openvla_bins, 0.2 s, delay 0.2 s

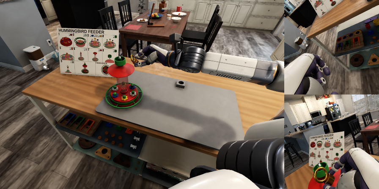R -23 -140 553, -88 35 33, -12 -83 54, 10, tips 15 29 123, 15 63 125, 7 45 63, -10 42 56, -22 42 51. L -503 293 375, -1 66 75, 14 74 -65, 23, tips 17 -20 106, 16 -73 108, 6 -44 74, -10 -40 66, -21 -39 59. Base. Head -33 44. Camera 547, 0 -72 -69

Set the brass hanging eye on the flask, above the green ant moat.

114 119 131 118 122 151 0 128 128 128 128 128 128 128 128 128 128 128 128 128 128 128 128 128 128 128 128 128 62 128 128 128 128 128 128 128 128 128 128 128 128 128 128 128 128 128 128 128 128
